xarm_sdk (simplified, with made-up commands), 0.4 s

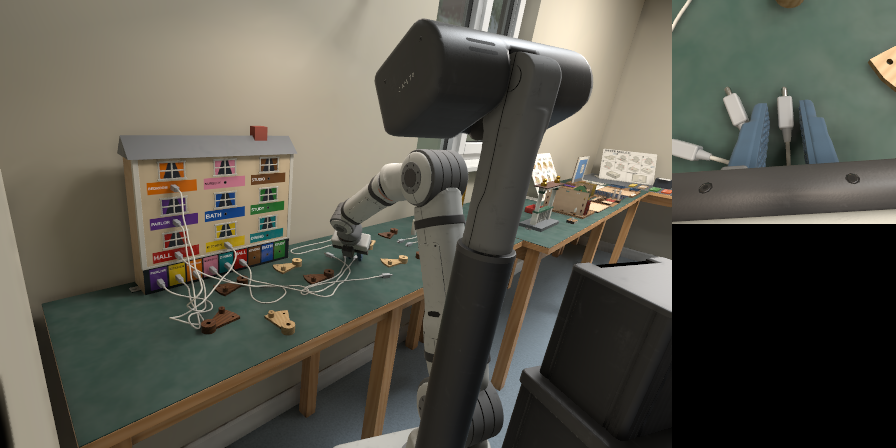R 663 -36 776, 52 -40 -76, -61 -79 0, 24. Base. Camera -331 391 1246, 89 -32 -32, -31 -95 9
arm.set_servo_cartesian([663.3, -35.9, 776.0, -179.8, -40.7, -38.0])
arm.set_gripper_position(183)
base.move(0.0, 0.0, 0.0)

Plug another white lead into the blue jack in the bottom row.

arm.set_servo_cartesian([663.4, -35.9, 775.7, -179.8, -40.7, -38.0])
arm.set_gripper_position(0)
base.move(0.1, 0.0, 0.0)
